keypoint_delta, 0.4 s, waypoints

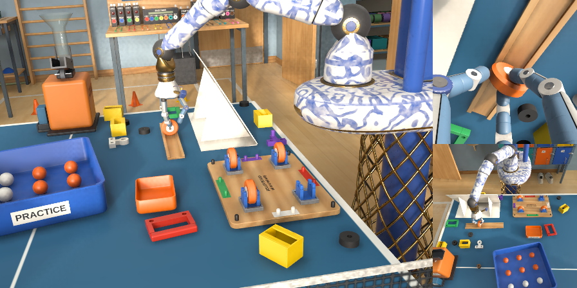R -187 506 1501, 1 100 1, -98 1 -18, 26, tips 0 -30 146, 16 6 149, -15 6 149. Base. Camera 566, -2 37 93, 100 5 0

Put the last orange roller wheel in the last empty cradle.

R505471486484500499514500502i488498495m513497495 B500500500
